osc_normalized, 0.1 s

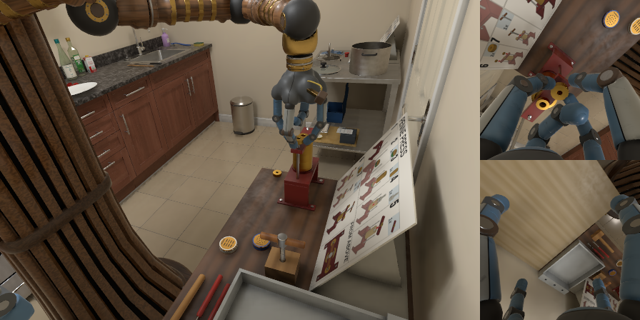R 550 -435 368, 0 0 -100, 0 100 0, 195, tips 0 -110 179, 109 0 179, 0 109 179, -109 0 179. L 635 296 232, 0 0 -100, -9 -100 0, 0, tips 0 32 179, 23 -1 181, 0 26 114, -22 1 180. Camera 809 -354 590, -41 74 -53, 90 43 -10

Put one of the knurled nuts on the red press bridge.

[0.000, 0.000, 0.000, 0.000, 0.000, 0.000, -1.00, 0.000, 0.000, 0.000, 0.000, 0.000, 0.000, 0.000, 0.000, 0.000, 0.000, 0.000, 0.000, -0.001, 0.002, -0.006, 0.000, 0.000, 0.000, 1.00, 0.000, 0.000, 0.000, 0.000, 0.000, 0.000, 0.000, 0.000, 0.000, 0.000, 0.000, 0.000]
